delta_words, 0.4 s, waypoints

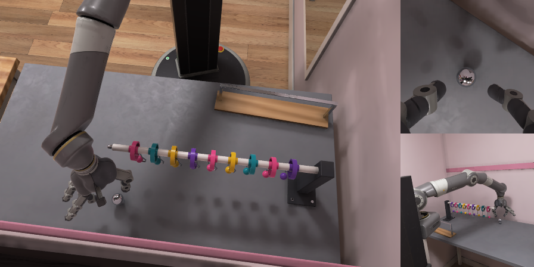R -267 882 174, 8 98 -19, -92 1 -38, 58, tips 0 -42 176, 30 125 157, 0 39 178, -30 125 157. Base. Camera 1784, 0 92 38, 100 0 0

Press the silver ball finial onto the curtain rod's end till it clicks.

R right 1 down 11 near 1 tipaway 0 close 1t500500500i500499500m500500500r500499501 B500500500
